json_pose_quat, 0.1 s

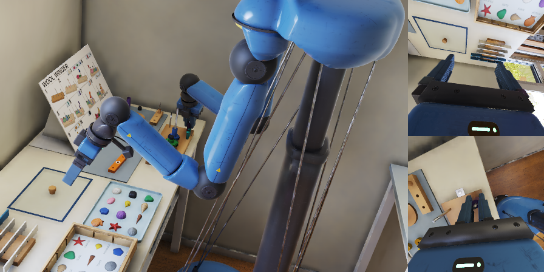R 308 -442 58, -6 -34 -94, -98 17 0, 16. L 482 285 248, 43 0 -90, 0 100 0, 94. Base. Camera 31 1371 1071, 10 -86 -50, -97 -20 15
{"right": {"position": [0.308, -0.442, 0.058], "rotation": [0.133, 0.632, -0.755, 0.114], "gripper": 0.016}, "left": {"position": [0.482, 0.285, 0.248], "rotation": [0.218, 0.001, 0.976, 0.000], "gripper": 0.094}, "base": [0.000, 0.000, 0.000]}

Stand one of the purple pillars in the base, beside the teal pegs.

{"right": {"gripper": 0.026}}
